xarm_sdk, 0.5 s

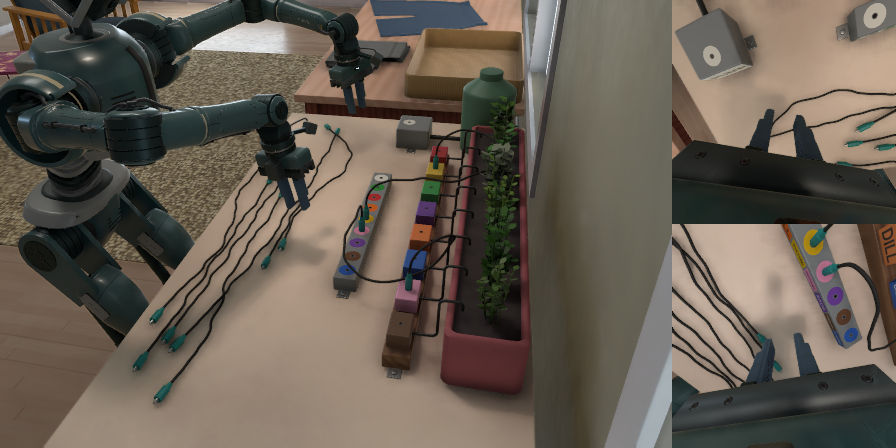R 496 -85 111, 21 1 -98, 92 -33 20, 28. L 530 371 143, 14 6 -99, -52 -84 -13, 28. Base. Camera 846 -1152 780, -21 81 -54, 97 23 -3
right.set_servo_cartesian([495.8, -85.3, 111.1, 168.6, -4.6, 71.3])
right.set_gripper_position(219)
left.set_servo_cartesian([530.3, 371.1, 143.5, -172.7, -5.2, -32.4])
left.set_gripper_position(219)
base.move(0.0, 0.0, 0.0)

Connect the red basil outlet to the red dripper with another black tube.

right.set_servo_cartesian([477.7, -91.1, 93.1, 172.0, 14.6, 80.3])
left.set_servo_cartesian([469.8, 449.6, 125.1, -175.2, 14.6, -38.5])
base.move(-0.1, 0.1, 0.0)
